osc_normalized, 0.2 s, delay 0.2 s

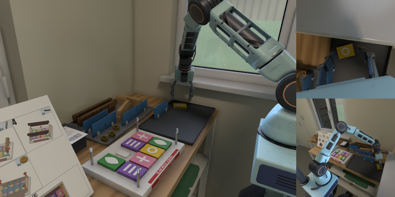R 496 -385 845, 11 -26 -96, -92 -39 0, 85. Base. Camera 128 668 1237, 45 -82 -35, -87 -49 2

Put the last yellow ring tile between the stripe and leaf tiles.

[0.003, -0.005, -0.075, 0.000, 0.000, 0.000, -0.24, 0.000, 0.000, 0.000]
